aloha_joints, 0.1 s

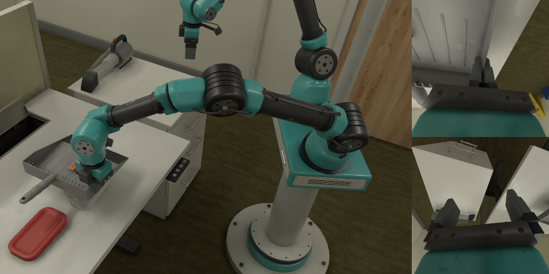R joints -15 21 118 -26 49 34, 524 -206 1022, 0 0 -100, 0 100 0, 94. L joints 6 58 62 -24 60 71, 783 373 853, 0 1 -100, -90 43 1, 3. Camera 533 1153 1752, -6 -75 -65, -100 0 9
[0.099, 1.014, 1.084, -0.417, 1.048, 1.238, 0.03, -0.267, 0.372, 2.054, -0.450, 0.863, 0.587, 1.00]

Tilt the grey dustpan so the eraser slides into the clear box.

[0.152, 1.023, 1.009, -0.436, 1.067, 1.174, 0.00, -0.267, 0.372, 2.054, -0.450, 0.864, 0.587, 1.00]
